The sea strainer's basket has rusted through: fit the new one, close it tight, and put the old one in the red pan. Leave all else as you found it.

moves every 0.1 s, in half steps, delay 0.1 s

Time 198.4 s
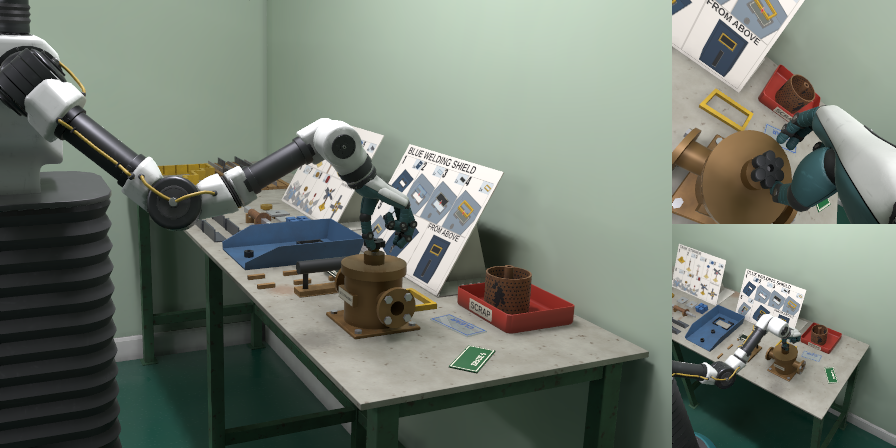C515 R522609626500600499593500538047t508516624i524578625m506579625r490540566l479539559e426589611

R516498552t507497501
R536498537t508502501
R545498510t506507500
R546496485t503511500
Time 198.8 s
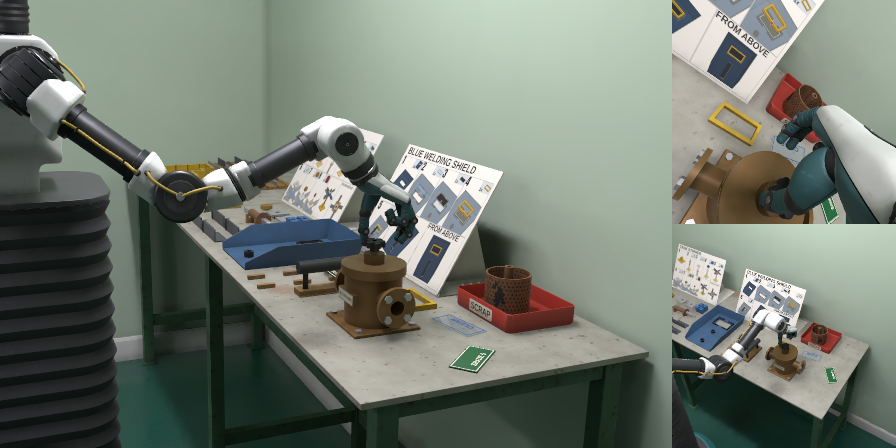C515 R525609635500600500593501538059t517505625i524578625m506579625r490540566l479539559e428587618

R530496460t498512499
R510496446t494510499
R481498445t492504500
R459500458t490496501
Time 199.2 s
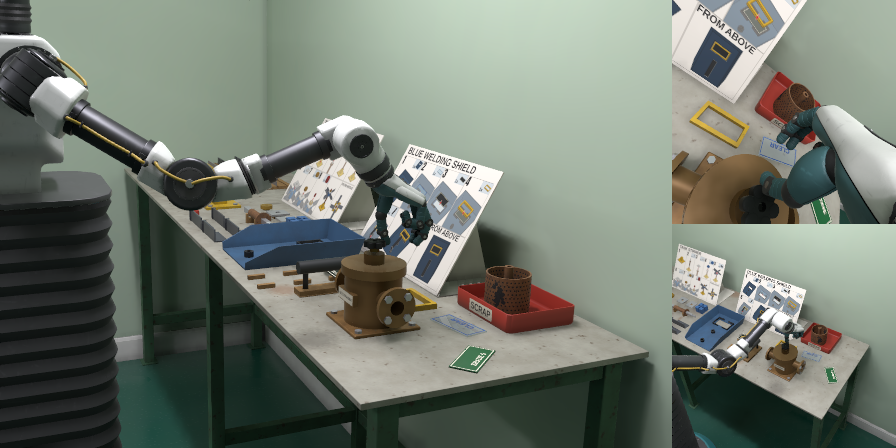C515 R531609630500600500593500538041t523522623i524578625m506579625r490540566l479539559e432581618

R443500485t491490501
R442500514500498500500t495486502
R458500541t500486501
R482498556t504490501
